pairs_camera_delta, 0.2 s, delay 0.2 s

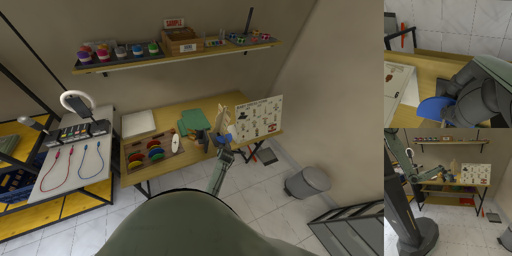R 247 95 919, 23 -65 72, -1 74 67, 0, tips 16 47 148, 30 64 149, 5 65 150, -14 52 67. Base. Head -10 49. Camera 1679, 0 -65 -76

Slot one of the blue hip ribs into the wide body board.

position x=-1 y=-6 z=+1 rotation rx=-2.9 ry=-0.7 rz=+1.3 thumb thumb_x=+10 thumb_y=+32 thumb_z=-15 index index_x=-3 index_y=-16 index_z=-8 middle middle_x=+1 middle_y=-16 middle_z=-9 ring ring_x=+0 ring_y=+0 ring_z=+0
